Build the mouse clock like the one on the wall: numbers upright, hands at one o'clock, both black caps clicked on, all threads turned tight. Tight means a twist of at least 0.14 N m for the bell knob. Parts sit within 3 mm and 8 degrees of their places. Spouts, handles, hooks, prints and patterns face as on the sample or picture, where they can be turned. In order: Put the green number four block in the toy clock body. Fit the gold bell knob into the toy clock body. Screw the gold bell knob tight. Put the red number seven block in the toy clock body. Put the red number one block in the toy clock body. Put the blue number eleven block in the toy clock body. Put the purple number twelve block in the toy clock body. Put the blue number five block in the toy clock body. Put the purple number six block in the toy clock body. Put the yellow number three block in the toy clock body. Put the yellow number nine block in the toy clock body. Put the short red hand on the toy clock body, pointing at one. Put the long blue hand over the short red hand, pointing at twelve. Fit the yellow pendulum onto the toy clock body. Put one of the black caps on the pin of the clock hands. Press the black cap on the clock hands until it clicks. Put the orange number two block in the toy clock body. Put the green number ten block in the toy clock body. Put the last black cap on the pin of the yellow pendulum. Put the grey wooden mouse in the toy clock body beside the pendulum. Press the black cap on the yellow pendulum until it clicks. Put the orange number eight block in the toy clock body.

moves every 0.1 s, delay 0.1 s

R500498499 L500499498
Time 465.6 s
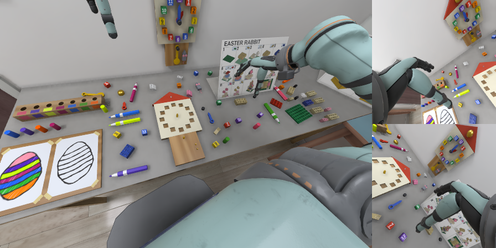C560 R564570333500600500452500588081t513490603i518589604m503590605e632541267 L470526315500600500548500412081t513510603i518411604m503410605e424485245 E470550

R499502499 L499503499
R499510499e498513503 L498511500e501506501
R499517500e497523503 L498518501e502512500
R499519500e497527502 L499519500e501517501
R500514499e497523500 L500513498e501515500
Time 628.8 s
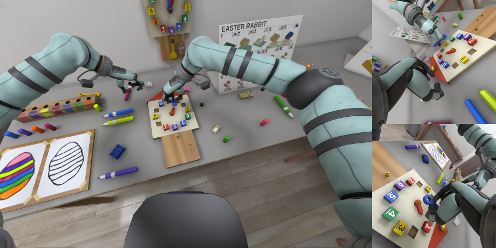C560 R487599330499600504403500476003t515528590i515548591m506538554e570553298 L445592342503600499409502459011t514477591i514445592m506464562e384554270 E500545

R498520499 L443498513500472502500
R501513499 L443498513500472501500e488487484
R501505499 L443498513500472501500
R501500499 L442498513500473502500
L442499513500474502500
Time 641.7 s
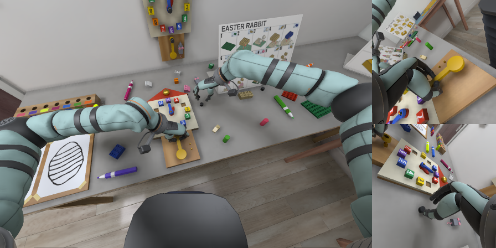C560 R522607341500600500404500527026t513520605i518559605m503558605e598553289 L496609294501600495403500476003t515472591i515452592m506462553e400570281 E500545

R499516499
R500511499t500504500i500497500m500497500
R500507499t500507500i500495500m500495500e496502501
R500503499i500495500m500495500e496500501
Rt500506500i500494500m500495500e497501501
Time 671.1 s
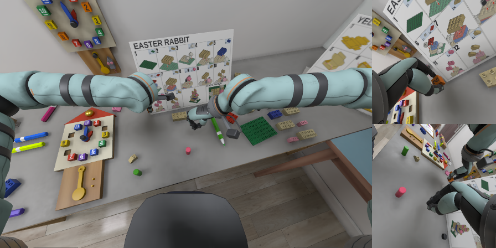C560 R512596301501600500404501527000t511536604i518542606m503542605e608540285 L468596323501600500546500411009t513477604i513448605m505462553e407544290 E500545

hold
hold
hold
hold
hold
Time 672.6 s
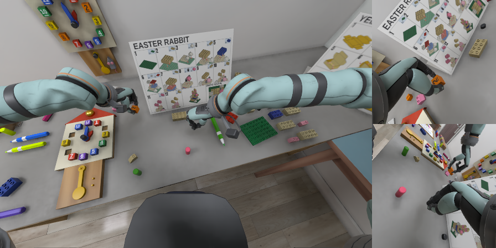C560 R511596301500600500404500527000t511536604i518542606m503542605e605540285 L452593318508600494469497405009t513477604i513448605m505462553e376543258 E500545

L467498491502536494500
L463499491502535493500
L460501490502534493500
L456506488502532493500
L455512487503531493500
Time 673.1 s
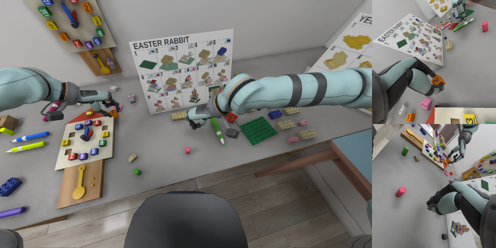C560 R511596301500600500404500527000t511536604i518542606m503542605e605540285 L432593314515599491417507444009t513477604i513448605m505462553e370538243 E500545

L465521489503525494500
L478528492501518496500
L490525495500510498500
L498517497
L501508498
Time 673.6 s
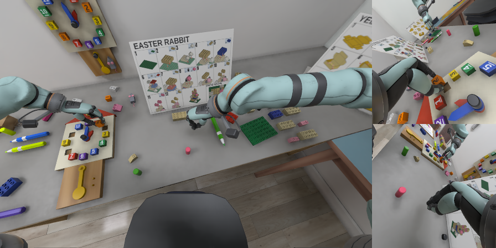C560 R511596301500600500404500528000t511536604i518542606m503542605e606540285 L418605310520597489405516475009t513477604i513448605m505462553e370547244 E500545

hold
hold
hold
L501499499500501501500
L501499499499501502500
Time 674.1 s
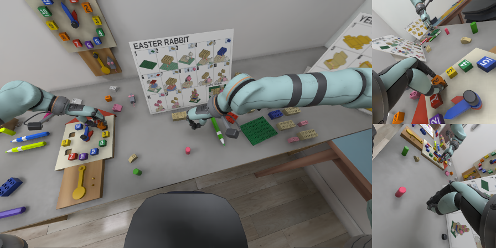C560 R511596301500600500404500527000t511536604i518542606m503542605e605540285 L418607310519598489404516475009t513477604i513448605m505462553e370548244 E500545

L502500498499500502500
L502501498
Rt501504499 L501502499
L500502499
L500501499
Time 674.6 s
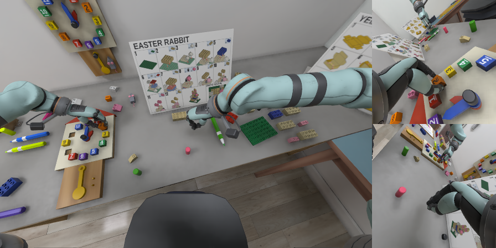C560 R511596301500600500404500527000t511536604i518542606m503542605e605540285 L418609310517598488404514475009t513477604i513448605m505462553e370549245 E500545

L499500500
L499499500501500502500
L501499499503500506500
L502500498505500508500
L503500498506500509500
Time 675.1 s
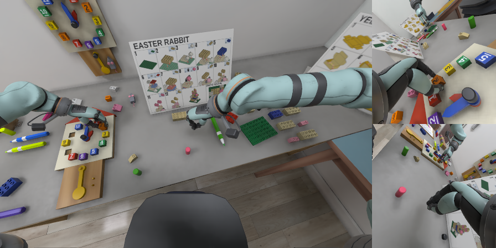C560 R511596301500600500404500527000t511536604i518542606m503542605e605540285 L418610310510599492403508476009t513476604i513447605m505462553e370547244 E500545

L503500497505500509500
L503500497505500509500
L503499498504500506500t499491498i501507498
hold
hold
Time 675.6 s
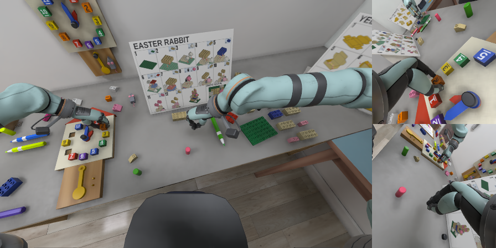C560 R511596301500600500404500527000t511536604i518542606m503542605e605540285 L419610310498600499403498476009t512477604i513447605m505462553e370544243 E500545

Lt501493498i501505499
Lt500498500i500502500
L501498499t500501500i500499500
Lt500501500i500499500
Lt500502500i500498500
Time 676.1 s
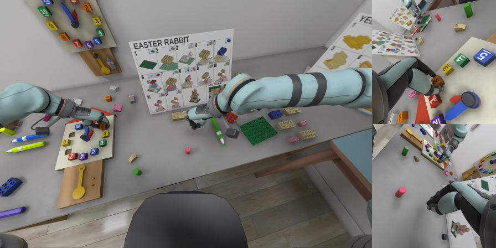C560 R511596301500600500404500527000t511536604i518542606m503542605e605540285 L419610310498600499403498476011t512478604i513446605m505462553e370544243 E500545

Lt500502500i500497500
Lt501504500i500496500
Lt501503500i500496500
Lt500501500
L500493499i500499500
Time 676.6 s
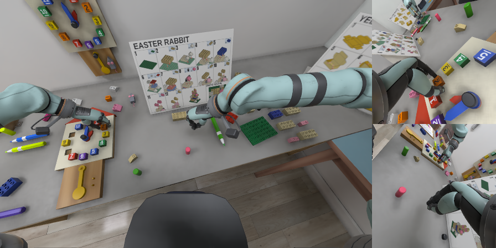C560 R511596301500600500404500527000t511536604i518542606m503542605e605540285 L419610310498600499403498476017t513482604i513442605m505462553e370544243 E500545

L500483499
L503471503501499500500i500499500m500501504
L506462511501497499500m500500505
L511464524500495498500t501501500i500498500m500500505e505501518
L516475538500493497500i500499500m500500505
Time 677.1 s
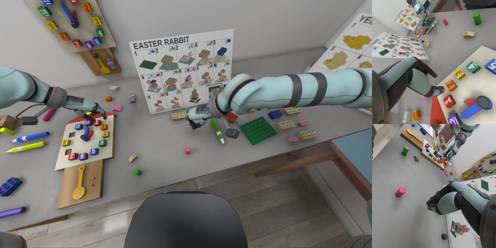C560 R511596301500600500404500527000t511536604i518542606m503542605e605540286 L421596316499600500404499472017t512481604i513440605m505463557e371540246 E500545

L519486547501492496500m500500504
L521494549501492496500m500500503
L523498549502492496500
L525499548502492496500m500500501
L527499546501491496500
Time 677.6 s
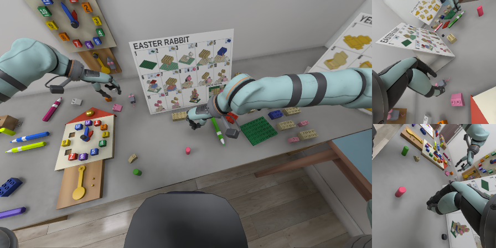C560 R511596301500600500404500528000t511536604i518542606m503542605e605540285 L433592342507600501409507458018t513482604i513440605m505463562e381552266 E500545

L528499546501491496500
L529499546502491496500
L531499545502491497500
L532501544501492497500
L531505543501492496500
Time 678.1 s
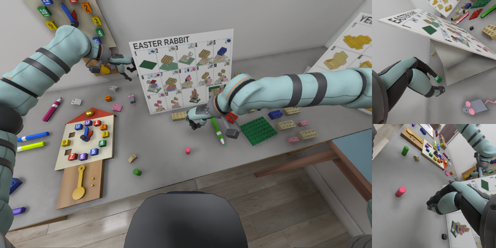C560 R511596301500600500404500528000t511536604i518542606m503542605e605540285 L450592367515599502418513445018t513482604i513440605m505463562e401556286 E500545

L527510537501493497500
L521516528501495498500
L513519517501496499500
L505517506
L501512500501499500500
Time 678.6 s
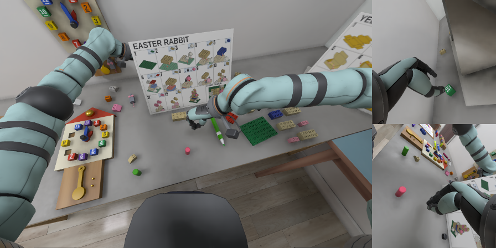C560 R511596301500600500404500527000t511536604i518542606m503542605e605540285 L459601381518598503423516438018t513482604i513440605m505463562e420559295 E500545

L500505498
Rt501503499
hold
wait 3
L499498497
L499498496
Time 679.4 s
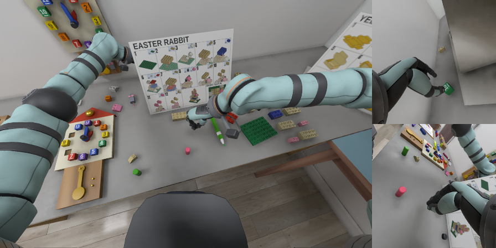C560 R511596301500600500404500527000t511536604i518542606m503542605e605540285 L459602381518598504423517438018t513482604i513440605m505463562e420560295 E500545

hold
hold
hold
L501505498
L500512498
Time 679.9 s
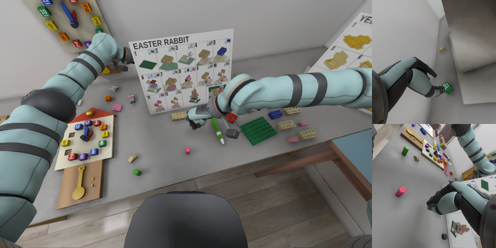C560 R511596301500600500404500527000t511536604i518542606m503542605e605540285 L459603381518598504423517438018t513482604i513440605m505463562e420561294 E500545

L499516497500499499500
L500516497
L500513498
L500509498t500498500i500502500
L501505497t500495500i500504500
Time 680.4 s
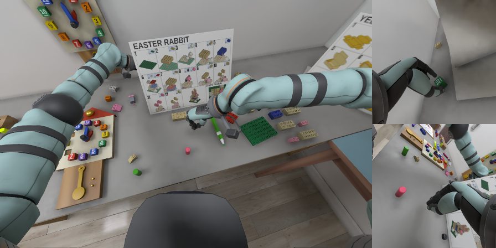C560 R511596301500600500404500527000t511536604i518542606m503542605e605540285 L459612381519598504424517437018t513482604i513440605m505463562e423564294 E500545

L501502497i500504500
Lt500496500i500504500
Lt500496500i500505500
hold
Lt499500500i500501500
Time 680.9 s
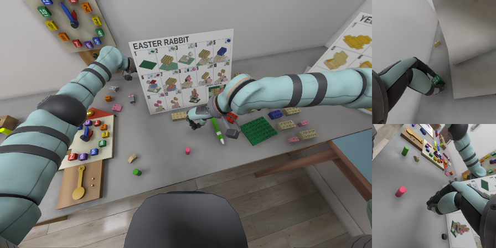C560 R511596301500600500404500527000t511536604i518542606m503542605e605540285 L459613381519598504424517437010t513477605i513445606m505463562e424565294 E500545

Lt500496499i501505499m500500499
Lt500491497i501509497m500500497
L500496497
L500488497t501490497i501509497m500500497
L499477497t501490498m500500497e492488501
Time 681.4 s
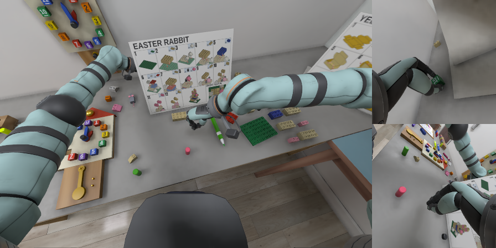C560 R511596301500600500404500527000t511536604i518542606m503542605e605540285 L459611381519598504424517437009t513476604i513447605m506463559e422564294 E500545

L497463494500500502500e484482500
L492455489500500504500m500500497e478479496
L481462478499500505500e467482489
L471474468498500507500
L465486462498500507500m500500498
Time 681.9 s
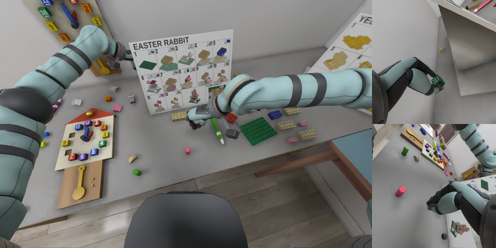C560 R511596301500600500404500527000t511536604i518542606m503542605e605540285 L450594373511599503423510437008t513476604i513447605m506463555e404554288 E500545

L463495462498500507500
L467501466498500506500
L475504473498501505500
L484507482498501503500
L491507489
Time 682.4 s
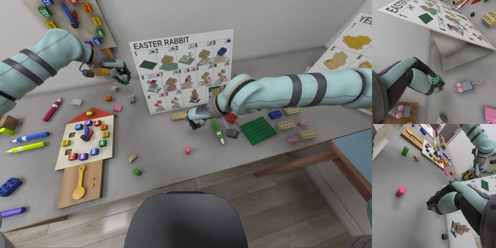C560 R511596301500600500404500527000t511536604i518542606m503542605e605540285 L435595357500600501422501437008t513476604i513447605m506463554e388551276 E500545

L496504495499500501500
hold
hold
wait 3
L501499500
hold
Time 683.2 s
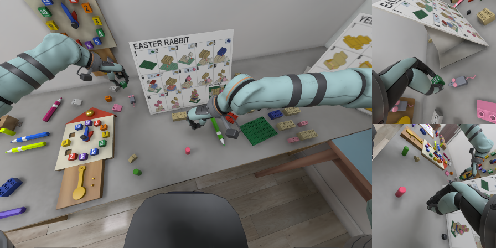C560 R511596301500600500404500527000t511536604i518542606m503542605e605540285 L434596356500600500423500437008t513476604i513447605m506463553e388552275 E500545

hold
Rt501504499
hold
B499501500
B495508500
B487520500
B479532499
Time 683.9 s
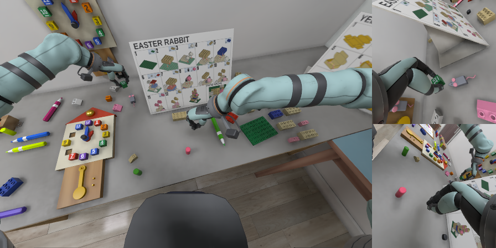C560 R511597300500600500404500527000t511536604i519542606m503542605e602539283 L433596356499600500423499437008t513476604i513446605m506463553e384552273 E500545

B475540499
B473542499
B476538499
B482528499
B491514500
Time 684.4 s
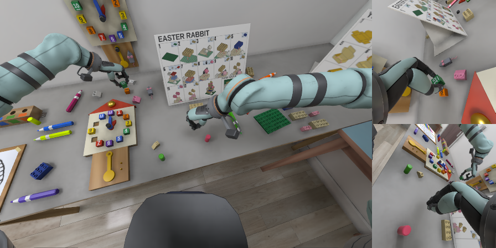C560 R512596301501600500404501527000t511536604i519542606m503542605e606540285 L434596357500600500422500437008t513476604i513446605m506463553e389552276 E500545

hold
hold
hold
hold
hold
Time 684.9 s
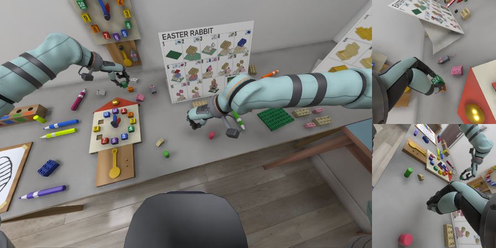C560 R511596301500600500404500528000t511536604i519542606m503542605e604540284 L433596356499600500423499437008t513476604i513446605m506463553e387552274 E500545

hold
Rt501503499 Lt502490497i501508498m500499499
hold
hold
R504493504500498500500 L497493492500502500500
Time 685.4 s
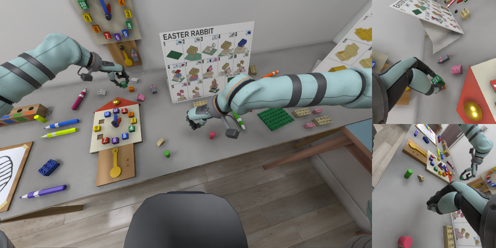C560 R511596301500600500404500527000t511536604i519542606m503542605e605540285 L434596356500600500422500437009t514475604i513446605m506462553e388552275 E500545

R509489512500496500500t501500499i500501500m500502500 L492488484501505500500
R516490522500494500500t500492500i501509501m500508500 L487489474501508500500
R523493531500492500500t500484500i501513500m500513500 L483492465501512500500
R527495537500490500500t500484501i500518501m500514501 L480495460501514501500
R528497539500488500500t501489500i499511499m500509500 L479497459500515501500
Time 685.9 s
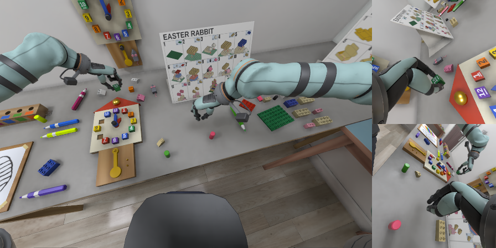C560 R519593313500600500401500517013t511526604i519551606m503552605e609539282 L427593344499600502414501449009t514475604i513446605m506462553e379548263 E500545

R528498540501487500500t501496500 L479500458500516500500
R528499540501487500500i499500499 L479504458501517500500
R528500539500487500500 L479510460501516501500
R528500539500488499500 L482516464500514501500
R527504538501489499500 L488522475500511500500
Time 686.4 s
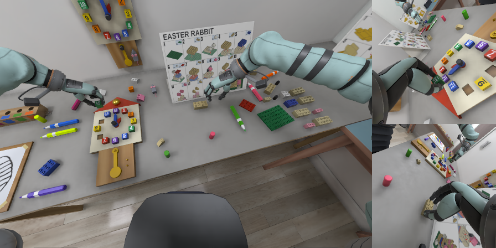C560 R535593335499600499400499493027t512519604i518559605m503558605e605545286 L415596322498600505403500476009t514475604i513446605m506462553e371543247 E500545

R525508536501489499500 L493525486500508500500
R520514528501491499500 L497521493499505501500
R513517518501494499500e477516511 L499513497e501506505
R507516508501497499500e484516506 L501505498500500500500
R503512501
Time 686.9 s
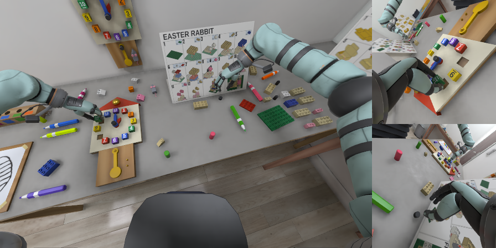C560 R546600350499600499403499477027t512520604i518559605m503558605e594552291 L413607317499600505401499486009t514475604i513446605m506462553e371545246 E500545

R501506498
hold
Lt500491498i502510498
hold
R500498499
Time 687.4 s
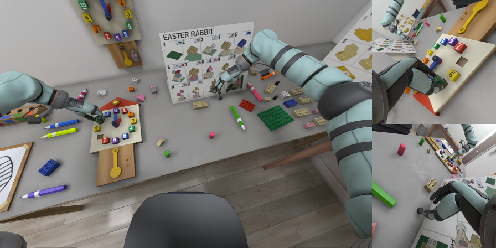C560 R546603351500600500403500477027t512520604i518559605m503558605e594553291 L413607317499600505401499486009t513475604i513446606m506462553e371546246 E500545

hold
L500498499500500501500
L500499499501499502500
L501500499501499502500
L501501499
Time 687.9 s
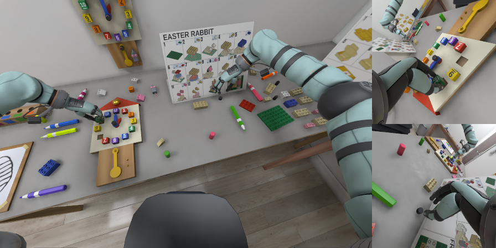C560 R546603351500600500403500477027t512520604i518559605m503558605e594553291 L413607317497600505401498485009t513476604i513446606m506462553e371545246 E500545

R501498499500499500500 L501502499
L500502499
R501499498500500500500 L501501499
R501499498 L503500498
L503499497499500499500
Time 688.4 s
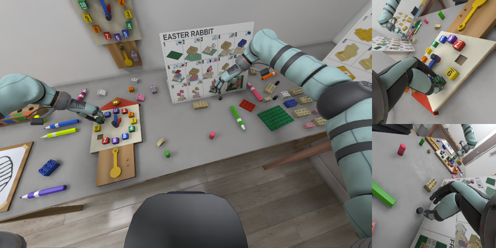C560 R546603351500600500403500476027t512520604i518559605m503558605e593553291 L413609317497600505401497485009t513476604i513446606m506462553e371546246 E500545

L500499499498500495500
L498500500496500492500
L497501501495500491500
L498500501495500491500
L498500501495500492500
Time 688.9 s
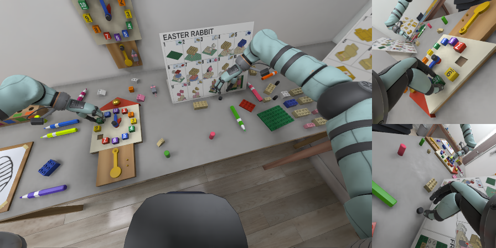C560 R546603351500600500403500476027t512520604i518559605m503558605e593553291 L412610317509600499402508485009t513476605i513446606m506462553e372551248 E500545

L498499500496500494500
hold
hold
Lt501493498i501507498
L501498499t500498499i500502499
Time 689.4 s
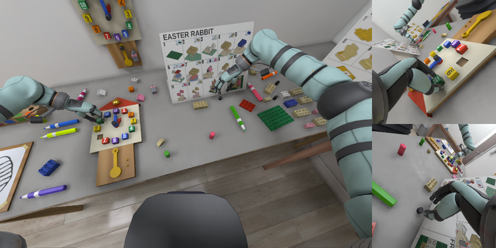C560 R546603351500600500403500476027t512520604i518559605m503558605e593553291 L412610318516599494402515484009t513475604i513446606m506462553e372552249 E500545

Lt500501500i500499500
Lt500501500i500499500
Lt500502500i500498500
Lt500502500i500498500
Lt500506500i500494500m500500501
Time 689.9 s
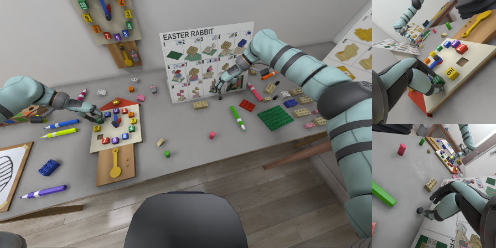C560 R546603351500600500403500476027t512520604i518559605m503558605e593553291 L412610318516599494402515484012t513478604i513444606m506462553e372552249 E500545

Li500495500m500501505
Li500497500
L500498499t499503500i499500500m500500505
L500490499t499505500i499499500m500500505
L501480499
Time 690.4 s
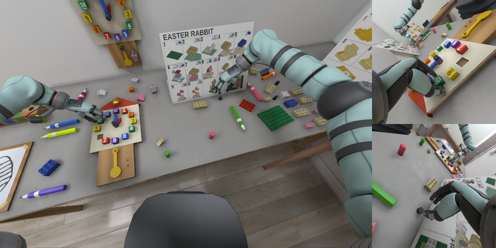C560 R546603351500600500403500476027t512520604i518559605m503558605e593553291 L412609318516599494402514484019t513483604i513439606m506463558e372552249 E500545

L507470504500499501500t500501500m499501503
L514463511500498502500t500499500
L525468521501497502500t500498500
L534478531501497503500
L538488536501497503500
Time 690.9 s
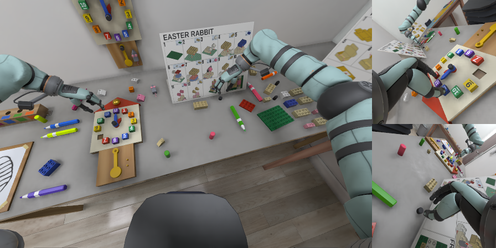C560 R546603351500600500403500476027t512520604i518559605m503558605e593553292 L420595325513599495403512481021t513484604i512438606m505464562e375549257 E500545

L539494537501496503500
L540497536502496504500
L540498536502496504500
L540499536502496504500e534503539
L540499536502496504500
